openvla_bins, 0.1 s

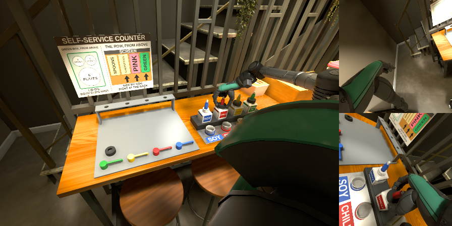R 271 -45 755, 0 81 59, -85 -31 42, 37, tips 15 19 125, 24 71 126, 7 72 125, -10 40 66, -21 39 59. L -492 61 -112, -1 81 59, 71 42 -57, 96, tips 15 12 123, 21 -106 124, 4 -106 125, -13 -107 122, -28 -104 102. Base. Head -45 36. Camera 524, 1 -80 -59

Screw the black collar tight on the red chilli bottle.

128 128 128 128 152 145 59 128 131 128 128 128 128 128 129 128 128 128 128 128 128 128 128 128 128 128 128 128 255 128 128 128 128 128 128 128 128 128 128 128 128 128 128 128 128 128 128 128 128
